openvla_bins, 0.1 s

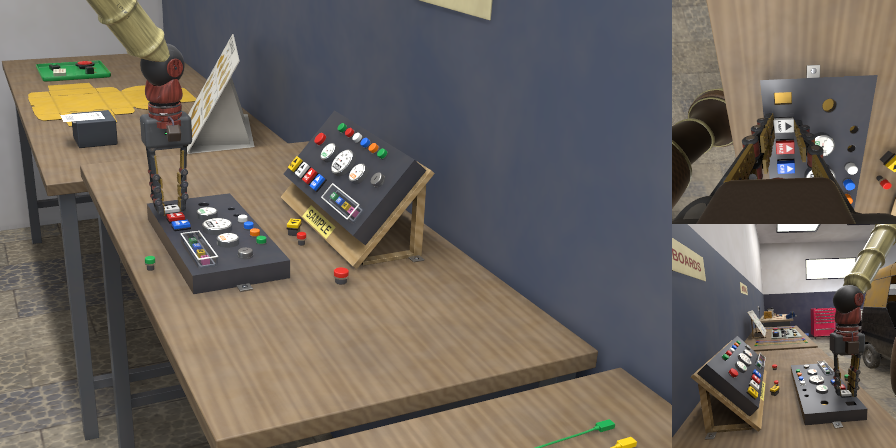R -334 -45 1731, -2 92 38, 92 -14 38, 32. Camera 1545, 2 -92 -38

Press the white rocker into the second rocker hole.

128 128 128 128 128 128 0
